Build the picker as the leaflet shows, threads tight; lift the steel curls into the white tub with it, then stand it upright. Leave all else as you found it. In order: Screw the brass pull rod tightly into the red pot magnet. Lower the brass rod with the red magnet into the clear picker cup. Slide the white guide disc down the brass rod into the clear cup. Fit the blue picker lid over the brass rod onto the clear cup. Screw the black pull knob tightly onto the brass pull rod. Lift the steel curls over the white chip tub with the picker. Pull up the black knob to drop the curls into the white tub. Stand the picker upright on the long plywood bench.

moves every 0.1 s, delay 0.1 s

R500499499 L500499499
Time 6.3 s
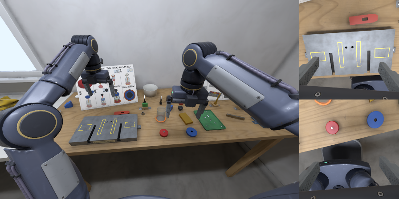C536 R534576320500600500600500493110e573540257 L438574356500600500600500493110e432546284

R500498499 L500498499
R500495499e500495500 L500495499e500495501
R500490499e500490500 L501490499e500490500
R500485499e500484500 L501484499e500484500
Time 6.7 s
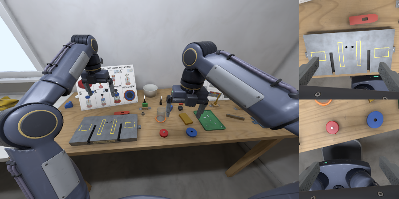C536 R533576320500600500600500493110e573540257 L438574356500600500600500493110e432546285

R500481499e500481500 L500480499e500481500
R500476499e500478501 L500476499e501479501
R500472499e499478502 L500473499e501479503
R501474499e499478501 L500474499e501479502
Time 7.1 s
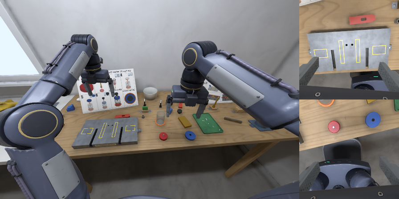C536 R533575321500600500600500493110e573540257 L438573356500600500600500493110e432546285

R501476499e499478501 L500475499e501479502
R500476498e500478500 L500476498e501478501
R500478498e500478500 L501478498e500478500
R500478499e500478500 L500478499e500478500
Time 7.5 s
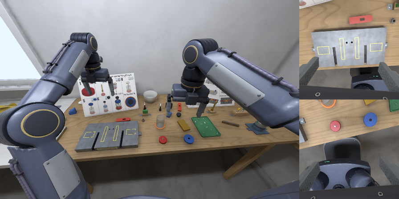C536 R534574320500600500600500493110e573540257 L438572356500600500600500493110e432546285

R500478499e500478501 L500477499e500479501
R500479499e500479501 L500478499e500479501
R500478499e500479501 L501478499e500479501
R501478499e500479500 L500479499e500479500
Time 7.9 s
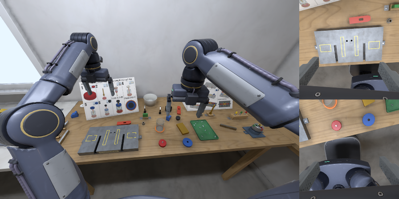C536 R533574320500600500600500493110e573540257 L438572356500600500600500493110e432546285

R501477499e500478500 L500477499e501479501
R500479499e500478500 L500478498e500478500
R500478499e500478500 L501478498e500478500
R500478499e500478500 L500478499e500478500
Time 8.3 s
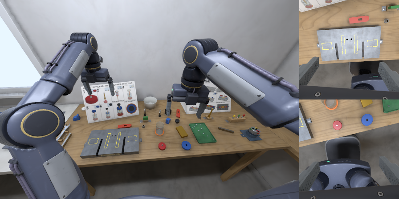C536 R534574320500600500600500493110e573540257 L438572356500600500600500493110e432546285

R500477499e500478500 L500477499e500478501
R500478499e500478500 L500477499e500478501
R500477498e500478500 L500477499e500478501
R500477498e500478500 L500477499e501478501
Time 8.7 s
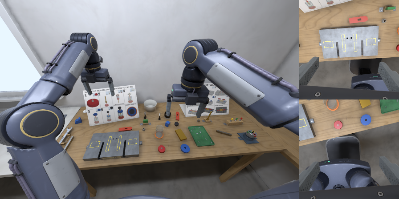C536 R533574320500600500600500493110e573540257 L438572356500600500600500493110e432546285

R500478499e500478500 L501478499e500478500
R500478499e500478501 L501477498e500477500
R500478499e500478500 L500478498e500478500
R501479499e500478500 L500479498e500478500
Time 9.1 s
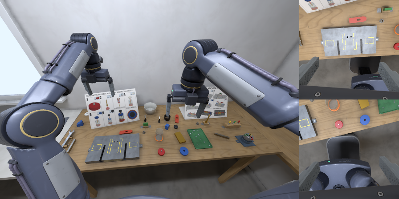C536 R533575320500600500600500493110e573540257 L438572356500600500600500493110e432546285

R501484499e501479499 L501484499e498478498
R500489498e501484499 L501488499e498483498
R500494498 L500493499e499492500
hold
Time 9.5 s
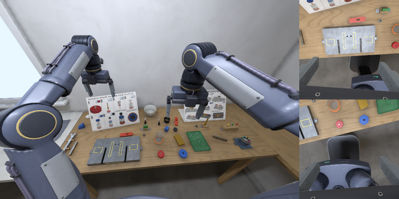C536 R533577320500600500600500493110e573540257 L438574356500600500600500493110e432546284

hold
hold
hold
B500499501
B499494510
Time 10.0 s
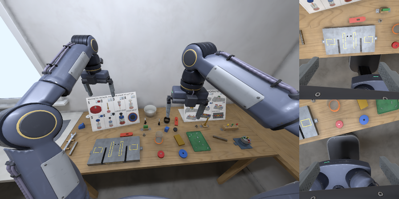C536 R533576320500600500600500493110e573540257 L438574356500600500600500493110e432546284

B498485525
B497474542
B497465554
B496458565
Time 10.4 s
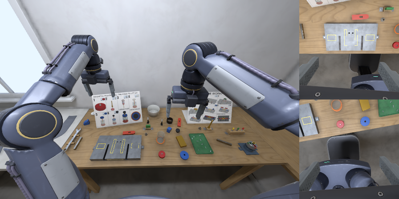C536 R534576320500600500600500493110e574540257 L438574356500600500600500493110e432546284

B496454572
R501499499 B497455572
B497457569
B497462562
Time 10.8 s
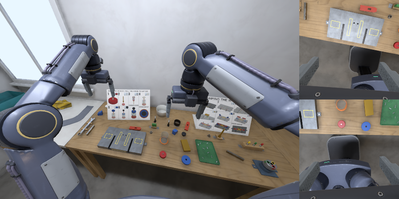C536 R533576321500600500600500493110e573540257 L438574356500600500600500493110e431546285

B497468551
B498478535
B498489518
hold
